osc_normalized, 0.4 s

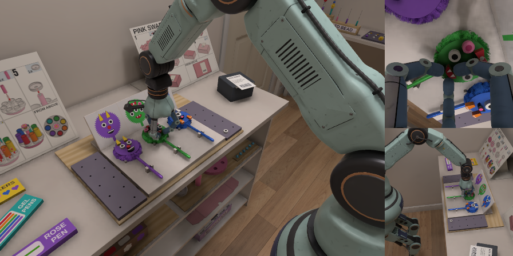R 521 -91 52, 0 0 -100, 38 -92 0, 17, tips 0 -16 133, 14 8 133, -15 8 133. Base. Camera 60 393 606, 44 -65 -62, -80 -59 4

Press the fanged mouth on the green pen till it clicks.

[0.001, 0.000, 0.054, 0.000, 0.000, 0.000, 0.75, 0.000, -0.007, 0.000, 0.000, 0.000, 0.000, 0.006, -0.002, 0.000, 0.000, 0.000, 0.000]
